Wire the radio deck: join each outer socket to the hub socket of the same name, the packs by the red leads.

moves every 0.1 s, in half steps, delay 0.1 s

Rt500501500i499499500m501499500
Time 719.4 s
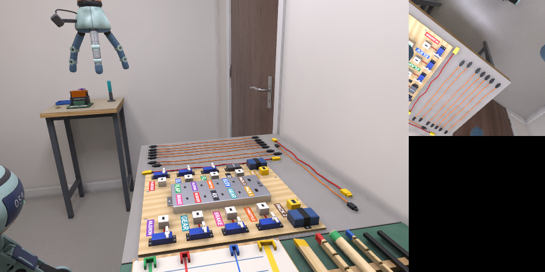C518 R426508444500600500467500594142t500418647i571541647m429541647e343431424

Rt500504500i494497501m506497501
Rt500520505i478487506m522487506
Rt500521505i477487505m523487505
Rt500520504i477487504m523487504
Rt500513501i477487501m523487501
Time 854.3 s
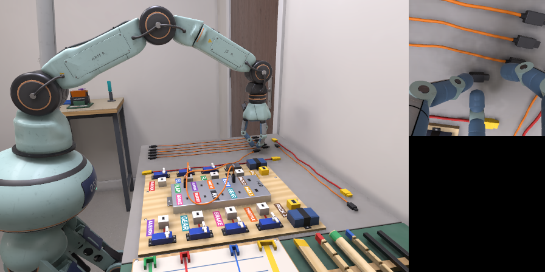C518 R543581481500600500599500483027t500487647i533519647m489507646e466484463

hold
hold
Rm496502500
hold
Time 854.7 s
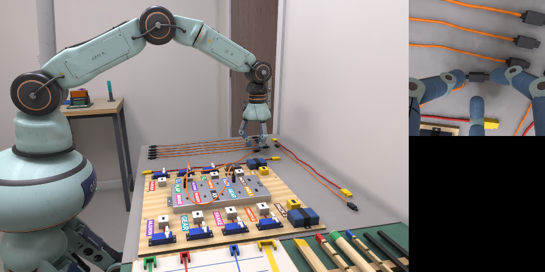C518 R543581481500600500599500483033t500476647i523513647m480512646e466484463

Ri499500500
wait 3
R500510500
R500518500500502500500
R500522500
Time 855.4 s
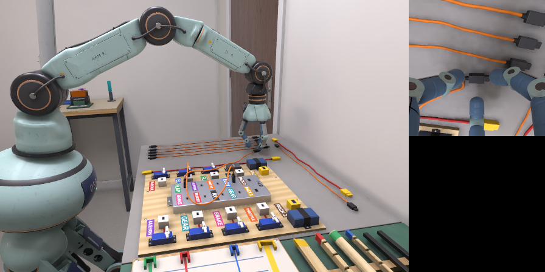C518 R543582481500600500599500483033t500476647i522512647m479512646e466484463

R500520500500502500500
R500514500
hold
hold
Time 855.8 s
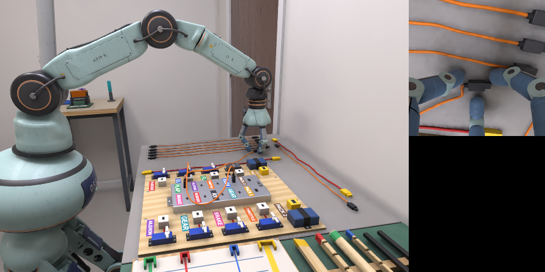C518 R543586481500600500598500482033t500476647i521512647m479512646e467486463

Rt500505500i496498500m504498500
hold
Rt500505500i496498500m504498500
Rt500506500i496497500m504498500
Rt500505500i496497500m504498500
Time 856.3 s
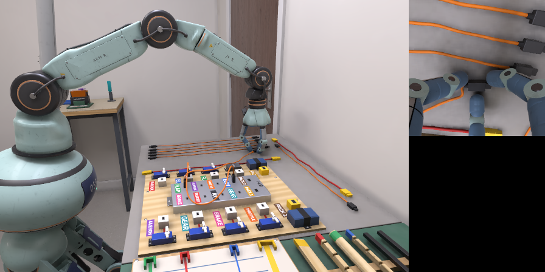C518 R543586481500600500598500482024t500480647i518510647m483510646e467486463

Rt500506500i496497500m504497500
Rt500506500i495498500m504497500
Rt500506500i495498500m504497500
Rt500501500i495498500m500500499
